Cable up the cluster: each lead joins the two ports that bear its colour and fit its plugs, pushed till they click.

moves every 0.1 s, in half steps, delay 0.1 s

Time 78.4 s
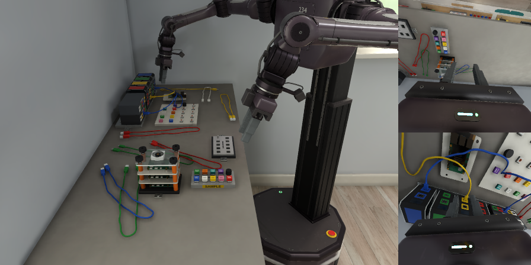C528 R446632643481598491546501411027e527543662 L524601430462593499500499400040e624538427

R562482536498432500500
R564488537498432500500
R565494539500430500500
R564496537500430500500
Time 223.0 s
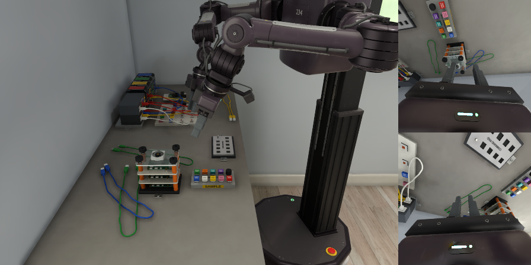C528 R487624523472594482555500416017e510545608 L493601440463593509474499403040e589538411

R508530403498502502500
R506546411e507522399
R506560421500502502500
R505572439
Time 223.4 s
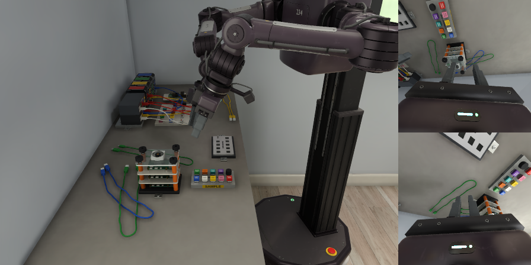C528 R488631501472594482554500416017e509550586 L493601439463593509474499403040e589538411

R504574459
R500560484
R500542500
R502520504
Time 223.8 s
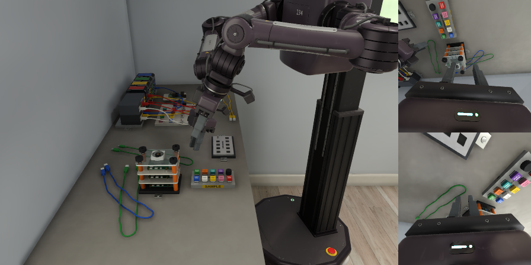C528 R488647490471594483553501415017e513559573 L493601439463593509474499403040e589538411

R502504504498500500500
hold
hold
hold
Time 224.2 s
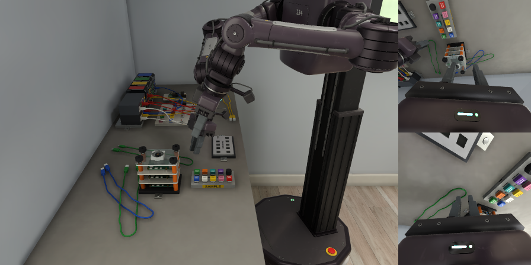C528 R489649490471594482553500415017e513559574 L493601440463593509474499403040e589538411

R500498504
R501498506
hold
hold
hold
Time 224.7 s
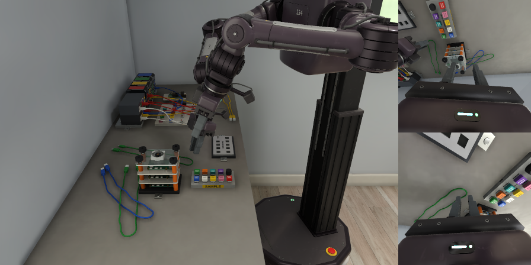C528 R488649491471594482553500415017e513559574 L493601440463593509474499403040e589538411

R498508500500490500500
R494520499500480500500
R492530497500476500500e502500496
R491532495500478500500
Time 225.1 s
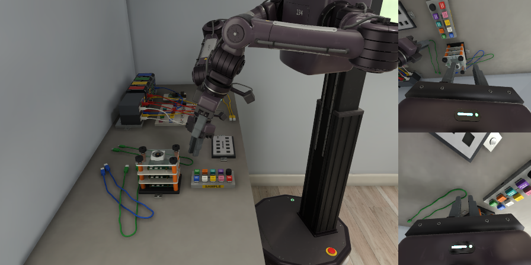C528 R487653490474594479563500422017e513560574 L493601440463593509474499403040e589538411

R491530493500486502500
R493526495498494502500
R498518500498498500500
R500508502
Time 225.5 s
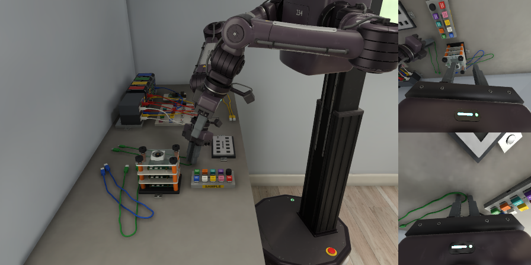C528 R485659489475594477568500427017e514562572 L493601439463593509474499403040e589538411

hold
R502500502500500500500
R502500502500500500483
hold
hold
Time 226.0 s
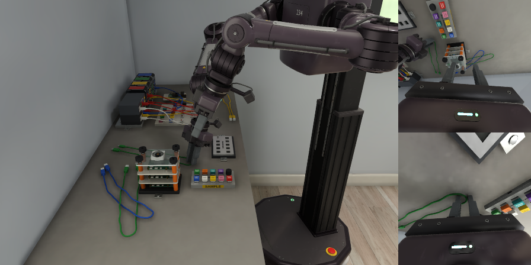C528 R485660489475594477568500427017e514562572 L493601440463593509474499403040e589538411

hold
hold
hold
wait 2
R501478508498498498500
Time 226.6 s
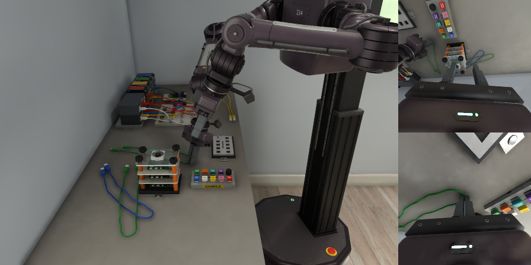C528 R485660488475594477568500427002e514562572 L493601440463593509474499403040e589538411

R501454512498496496500
R502428516493494493500
R504412522491490487500e480454553
R503400524490488485500
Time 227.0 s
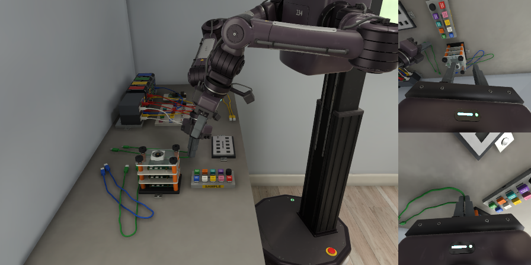C528 R485651490478594473570496429002e512558578 L493601439463593509474500403040e589538411

R502398522488488483500
R505398524488486483500
R505398526490484485500
R509400529493480487500e496456535
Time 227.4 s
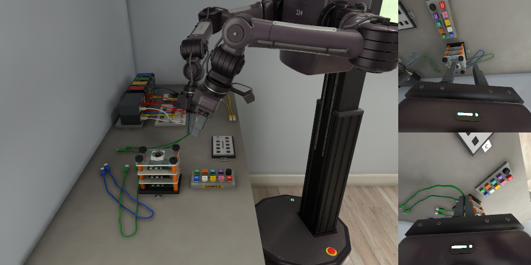C528 R486626496494593463576480438002e508546594 L493601440463593509474499403040e589538411

R516404533495476489500e499450532 Le494500501
R524408540497470492500
R531410545498464496500
R536414550500460500500
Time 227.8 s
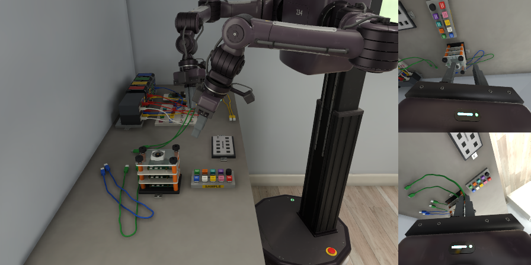C528 R489607502507591460584473453002e508538600 L493601440463593509474499403040e589538411

R538418556500456502500e511440531
R542422558500452504500e520420532
R543424560501452506500e525416529
R543428562499452506500e532420531
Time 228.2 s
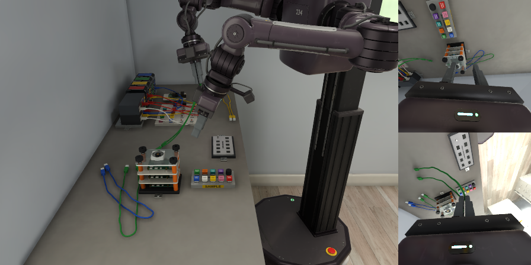C528 R497589513518591463595474483002e511525609 L493601440463593509474499403040e589538411

R542436568499450506500e534432535
R539458580497448508500e539446544
R532484591495448511500e540464556
R522516594493454511500e533494561
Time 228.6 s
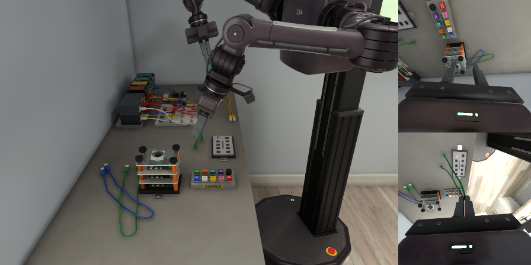C528 R506576528525592470596480520002e520510619 L493601439463593509474499403040e589538411

R516542593493462511500e527516561
R512556589493466511500
R507560586493468511500
R507560584495472511500
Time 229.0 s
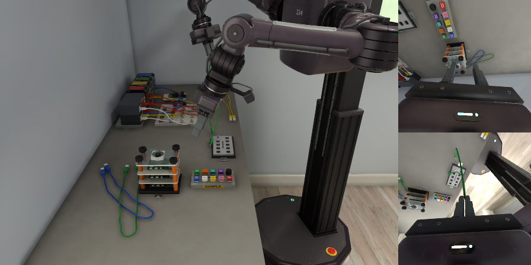C528 R510585551526593473585491553002e529514638 L493601440463593509474499403040e589538411

R509560582497474510500
R511562581499478512500
R511564581501482512500e533528541
R509564580505486513500e532532539
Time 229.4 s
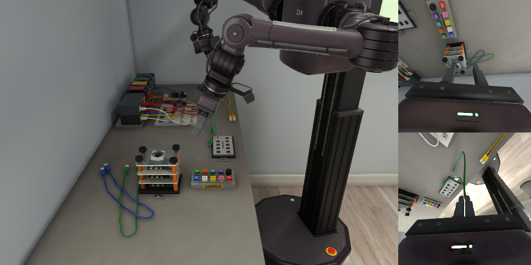C528 R511597566524594475575498566002e534520647 L493601440463593509474499403040e589538411

R508564578510490515500
R510566577512492515500
R510566577512494517500
R510568577512496517500
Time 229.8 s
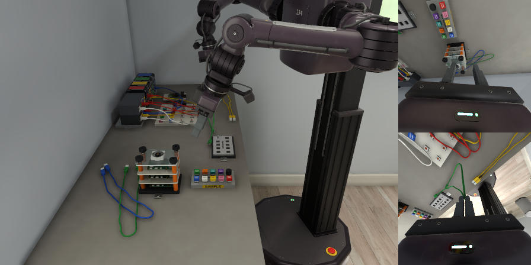C528 R513614586515598484568502573002e545530658 L493601440463593509474499403040e589538411

R510566575512496517500
R510566575512496517500
R510566577512496519500
R510566577512496519500
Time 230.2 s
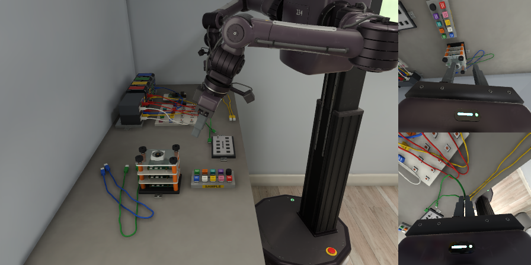C528 R515627601504600491566504575002e555538663 L493601440463593509474499403040e589538411

R510566575512496517500e558522518 Le494500503
R508566578512496517500e554510514
R508568578512496519500e554500512
R510568571510496517500e543494509
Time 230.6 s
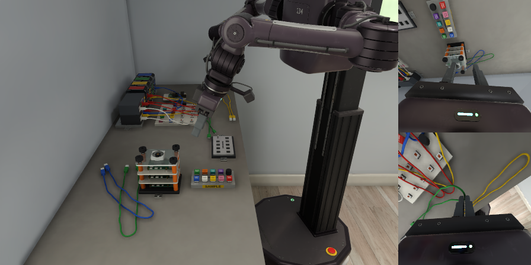C528 R517645620490599501562505578002e572544668 L493601440463593509474499403040e589539411

R507562564508498515500e527490505
R507552546507498511500e504492502
R505540524505498508500e488496499
R503522508e483498496
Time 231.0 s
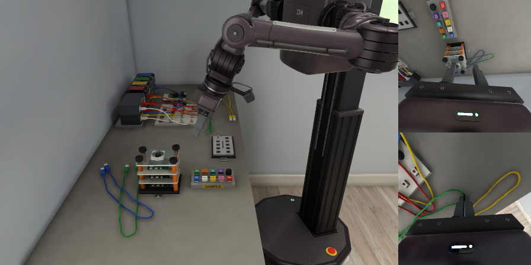C528 R518657632481598507560506579002e576542668 L493601440463593509474499403040e589539411

hold
hold
hold
R502500500498500500513
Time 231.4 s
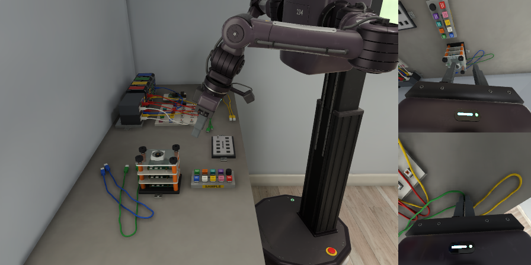C528 R518659633479598508560507580002e575542668 L493601440463593509474499403040e589539411

hold
hold
hold
R502500498
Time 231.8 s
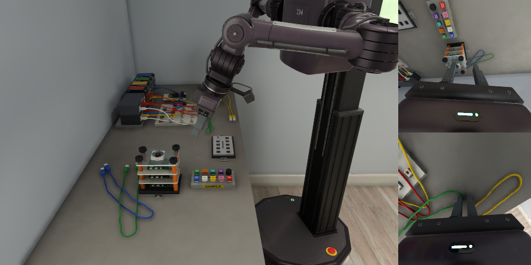C528 R518659633479598507560507580015e575542668 L493601440463593509474499403040e589539411

hold
R502496498
R506482495
R509462493500502498511
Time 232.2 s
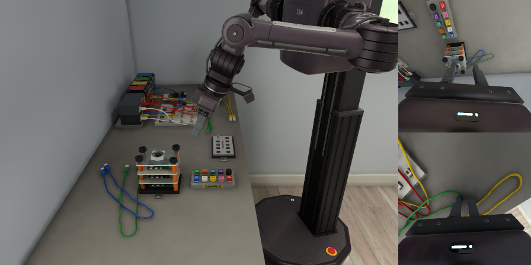C528 R518659632479598507560507580015e576542668 L493601440463593509474499403040e589539411

R507442475495512494500
R501434452491522489500
R490446427488532481500
R480466406483540478500
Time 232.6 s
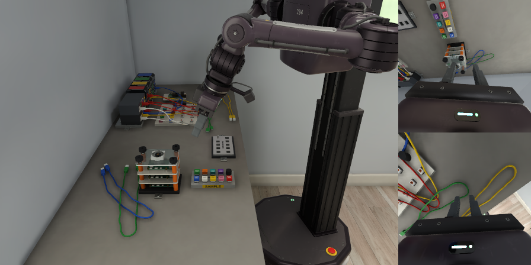C528 R519648627484599505567507574026e577541668 L493601440463593509474499403040e589539411

R475480396480542478500
R476488394478542480500
R480490392476542484500
R480492393476540486500
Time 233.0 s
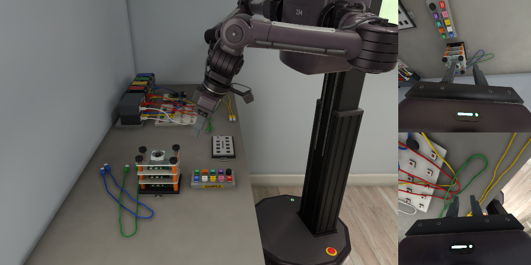C528 R514643605500600493587504549026e556543663 L493601440464593509474499403040e589539411

R480494393475540489500e438500468
R478494394475540491500
R475492396475540493500
R479496398473540495500
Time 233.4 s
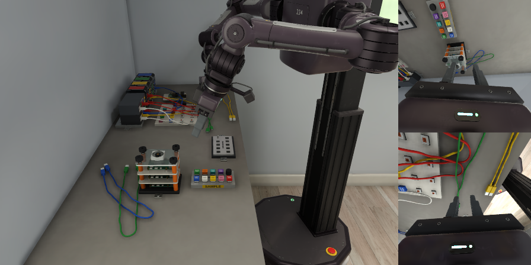C528 R509641581503596474598502520026e543544657 L493601440463593509474499403040e589539411

R482512411475534497500
R486528431480528498500
R492536463488516501500
R497534488496506502500
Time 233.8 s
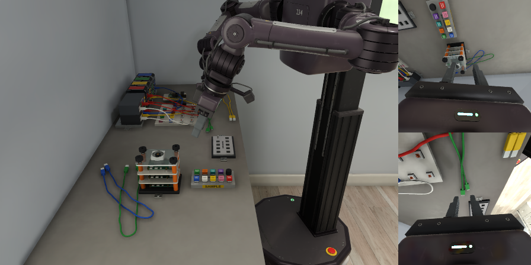C528 R504644561498590457600499493026e536548651 L493601440463593509474499403040e589539411

R500520500
R500506504
R502500504
hold
